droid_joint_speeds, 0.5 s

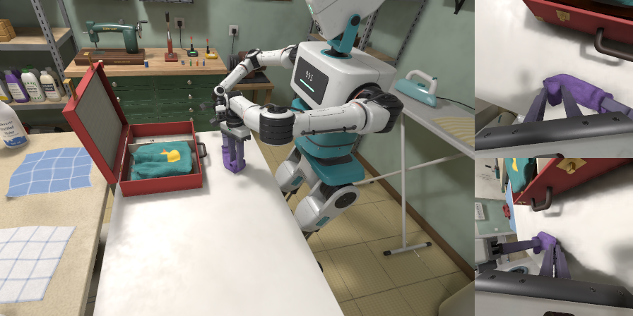R joints 46 66 -74 105 127 -45 17, 390 -132 27, 2 83 -56, -19 -54 -82, 4. L joints 88 4 -103 91 -88 87 110, 376 -4 32, -7 17 -98, 39 -90 -19, 36. Torso joints 344. Base. Camera 618 729 681, -24 -74 -63, -96 26 7

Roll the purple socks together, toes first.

[0.00, 0.00, 0.00, 0.00, 0.00, 0.00, 0.00, 1.00, 0.00, 0.10, 0.04, 0.12, -0.07, -0.13, 0.03, 0.70, 0.000, 0.000, 0.000, 0.000]
